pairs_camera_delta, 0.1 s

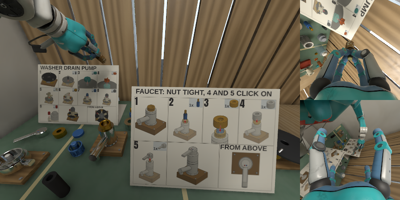R 179 -196 6, -90 33 28, -1 -67 74, 126, tips 0 -73 123, 72 0 123, 0 72 123, -72 0 123. L -199 -167 376, 15 6 99, -93 -32 16, 5, tips 0 8 122, 7 0 122, 0 -11 123, -12 0 122. Base. Camera 396, 0 -85 -52

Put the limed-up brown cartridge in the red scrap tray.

R: position x=+0 y=+0 z=+1 | L: position x=+0 y=+0 z=+0 grip=-5 thumb thumb_x=-1 thumb_y=-21 thumb_z=-15 index index_x=-31 index_y=-2 index_z=-26 middle middle_x=-2 middle_y=+34 middle_z=-29 ring ring_x=+31 ring_y=-2 ring_z=-25 | base forward=+0 left=+0 turn_left=-0.4
